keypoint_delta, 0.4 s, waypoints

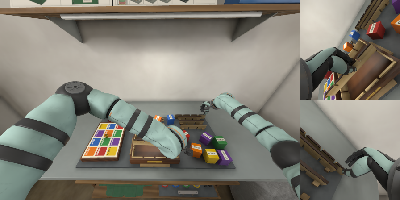R 373 469 532, 0 100 5, 1 -5 100, 17, tips 13 24 105, 20 54 105, 5 54 105. L 51 439 286, -15 99 7, -6 6 -100, 1, tips 13 -32 105, 20 -46 106, 5 -45 106. Base. Camera 539, -1 56 83, 100 1 0

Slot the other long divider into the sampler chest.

R502518501499499510499500488t500506500i500494500m500495500 L499505500500500505500501496t501492498i499503499m500505498 B500500500
